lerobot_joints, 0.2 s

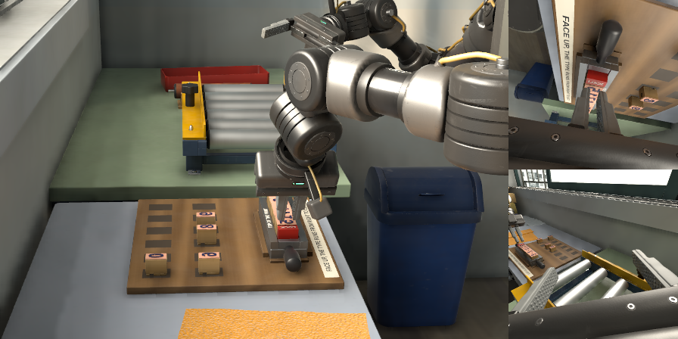R joints 15 52 15 127 -55 4 -120, 515 -302 219, 67 73 -13, 73 -62 30, 110. L joints 91 56 -92 111 -57 15 67, 505 234 69, 8 -57 -82, 99 14 0, 12. Torso joints 582. Base. Camera 515 1311 512, 4 -94 -33, -100 -5 2
{"right_j1.pos": 15.3, "right_j2.pos": 52.1, "right_j3.pos": 15.0, "right_j4.pos": 126.8, "right_j5.pos": -55.3, "right_j6.pos": 3.6, "right_j7.pos": -119.7, "right_grip.pos": 100, "left_j1.pos": 90.8, "left_j2.pos": 56.3, "left_j3.pos": -91.6, "left_j4.pos": 111.1, "left_j5.pos": -57.1, "left_j6.pos": 15.4, "left_j7.pos": 67.1, "left_grip.pos": 11, "t1.pos": 582.1, "forward.pos": 0.0, "left.pos": 0.0, "turn_left.pos": 0.0}

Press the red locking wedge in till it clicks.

{"right_j1.pos": 15.2, "right_j2.pos": 52.1, "right_j3.pos": 15.0, "right_j4.pos": 126.8, "right_j5.pos": -55.3, "right_j6.pos": 3.7, "right_j7.pos": -119.7, "right_grip.pos": 100, "left_j1.pos": 90.8, "left_j2.pos": 56.3, "left_j3.pos": -91.6, "left_j4.pos": 111.0, "left_j5.pos": -57.0, "left_j6.pos": 15.4, "left_j7.pos": 67.1, "left_grip.pos": 11, "t1.pos": 582.1, "forward.pos": 0.0, "left.pos": 0.0, "turn_left.pos": 0.0}
